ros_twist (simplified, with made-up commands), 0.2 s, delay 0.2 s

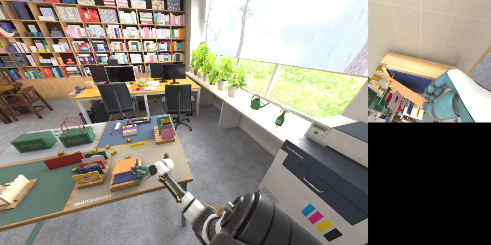R 589 -190 91, 85 52 11, 0 20 -98, 0, tips 15 38 125, 24 54 126, 7 53 126, -10 41 61, -22 40 55. Base. Head -46 32. Camera 55 -68 712, 59 -60 -54, -72 -70 0

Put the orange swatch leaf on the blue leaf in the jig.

twist: {linear: {x: -0.099, y: -0.012, z: 0.045}, angular: {x: 0.00, y: 0.00, z: 0.00}}
gripper: {position: 0.014}
thumb: {thumb_x: 0.001, thumb_y: -0.028, thumb_z: -0.004}
index: {index_x: 0.001, index_y: 0.032, index_z: -0.004}
middle: {middle_x: 0.000, middle_y: 0.033, middle_z: -0.004}
ring: {ring_x: 0.000, ring_y: -0.001, ring_z: 0.005}
little: {little_x: -0.002, little_y: 0.000, little_z: 0.006}
cmd_vel: {linear: {x: 0.000, y: 0.000}, angular: {z: 0.00}}
head: {pan: 0.00, tilt: 0.00}
